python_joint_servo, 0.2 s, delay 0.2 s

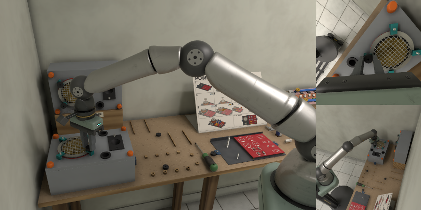R joints 9 60 23 59 -22 66 -66, 721 20 157, 0 0 -100, 98 -21 0, 24. Torso joints 567. Base. Camera 295 597 670, 26 -85 -45, -95 -31 4
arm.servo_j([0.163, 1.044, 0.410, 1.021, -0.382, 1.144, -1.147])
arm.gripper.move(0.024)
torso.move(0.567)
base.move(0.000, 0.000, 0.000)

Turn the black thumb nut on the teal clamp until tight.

arm.servo_j([0.084, 1.020, 0.233, 1.024, -0.216, 1.120, -0.369])
arm.gripper.move(0.000)
